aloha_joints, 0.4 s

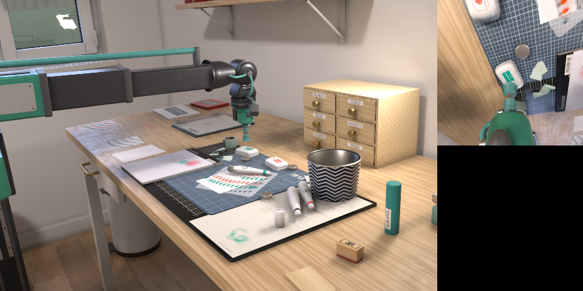R joints -86 88 163 194 0 -87 88, 102 835 49, 0 0 -100, -3 -100 0, 40. Torso joints 539. Camera 1117 198 415, -84 45 -30, 50 87 -8
[-1.508, 1.527, 0.163, 0.194, -0.001, -1.523, 1.542, 1.00, 0.539]

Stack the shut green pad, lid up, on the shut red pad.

[-1.508, 1.494, 0.164, 0.195, -0.001, -1.489, 1.542, 1.00, 0.539]
